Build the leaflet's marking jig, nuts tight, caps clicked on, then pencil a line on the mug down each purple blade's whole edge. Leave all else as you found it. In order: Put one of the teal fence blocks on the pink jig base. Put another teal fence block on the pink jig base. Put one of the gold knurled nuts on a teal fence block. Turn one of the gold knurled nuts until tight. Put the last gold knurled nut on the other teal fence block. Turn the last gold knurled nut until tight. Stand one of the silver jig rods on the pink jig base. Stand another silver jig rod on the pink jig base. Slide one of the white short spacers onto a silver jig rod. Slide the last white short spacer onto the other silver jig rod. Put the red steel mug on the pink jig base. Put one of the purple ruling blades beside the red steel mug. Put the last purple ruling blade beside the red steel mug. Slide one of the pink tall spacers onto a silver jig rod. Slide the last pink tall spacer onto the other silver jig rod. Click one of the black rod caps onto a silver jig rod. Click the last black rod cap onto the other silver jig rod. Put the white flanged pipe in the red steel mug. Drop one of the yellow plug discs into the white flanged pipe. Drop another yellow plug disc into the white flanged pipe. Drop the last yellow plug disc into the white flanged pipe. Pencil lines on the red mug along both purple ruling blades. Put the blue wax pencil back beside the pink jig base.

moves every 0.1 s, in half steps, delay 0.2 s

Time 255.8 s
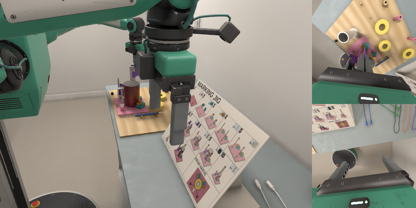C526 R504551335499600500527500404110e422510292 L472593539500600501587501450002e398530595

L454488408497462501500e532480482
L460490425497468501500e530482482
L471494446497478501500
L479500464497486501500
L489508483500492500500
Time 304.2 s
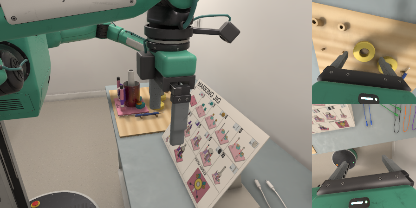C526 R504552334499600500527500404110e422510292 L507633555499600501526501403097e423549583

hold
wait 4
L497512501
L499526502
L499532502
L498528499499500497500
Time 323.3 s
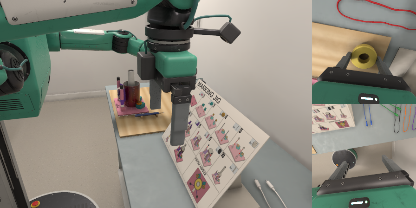C526 R504552334499600500527500404110e422510292 L536635497500600501526501403078e456554541

L425426536
L419422540
L416422541
L417422539e446450565
L415422538e440452563
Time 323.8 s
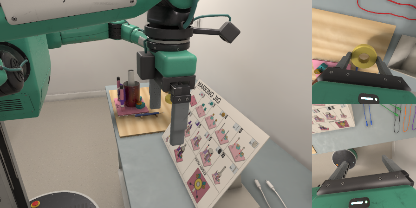C526 R504551334499600500527500404110e422511293 L519616505501600501526500403078e444541563

L415422538e437458560
L417424539e437464553
L424428537e440468546
L432436532e445474537
L443450527e455480528
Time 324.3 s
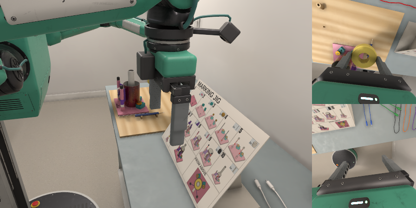C526 R504552334499600500527501404110e422510292 L496595515500600500526500404078e426529579

L451464522
L458478520
L463488518
L468494516
L468496516
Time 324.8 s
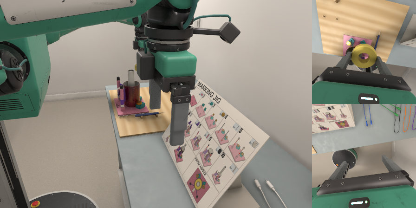C526 R504552334499600500527501404110e422510292 L483585521500600500526500404078e414526586

L459494519
L448492523
L455498522
L468506516
L483512506
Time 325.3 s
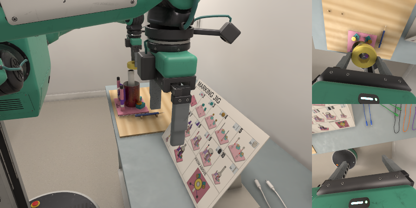C526 R504552334499600500527501404110e422510292 L472584526500600500526500404078e404527591

L493514502
hold
L497502501
hold
hold
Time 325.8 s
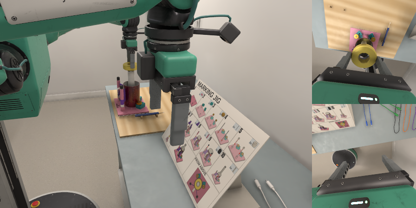C526 R504552334499600500527500404110e422510292 L469586527499600500526500404078e403529592

L499512502
L502526501e504504500
L500534500
L497538501
L497552501
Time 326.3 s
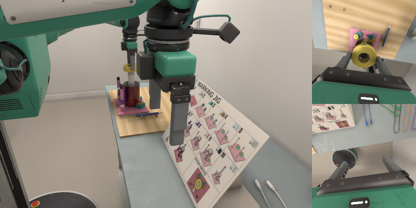C526 R504552334499600500527500404110e422510293 L470590527499600500526500404078e404530592

L497562501501500498500
L497558501
L497546501
L497532501e508506497
L497522501e505504498
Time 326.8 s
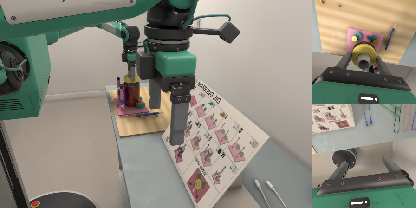C526 R504552334499600500527500404110e422510293 L470605527500600501526501403078e405536593

L499510502
hold
hold
hold
L497498501500500500513
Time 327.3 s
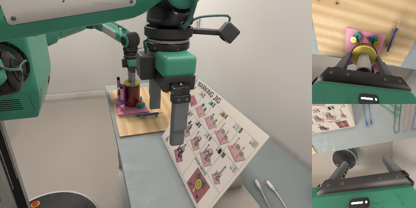C526 R504552334499600500527500404110e422510293 L469609527500600500526500403078e406537593

hold
hold
hold
L498490499
L498474499
L497464501
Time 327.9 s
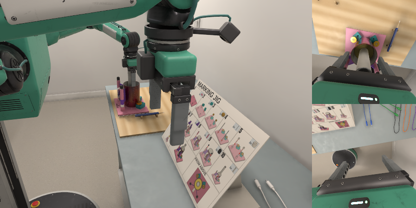C526 R504552334499600500527500404110e422510293 L469609527499600500526501403091e406537592

L496468500
L496480500
L497490501
hold
hold
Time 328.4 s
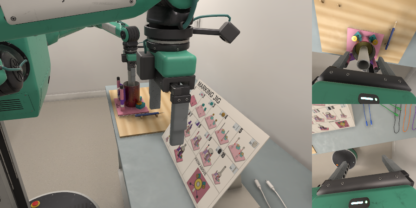C526 R504552334499600500527500404110e422511293 L469602527500600501526501403091e405534593

hold
B496499500
B486496500
B473492500
L491494496 B460488501
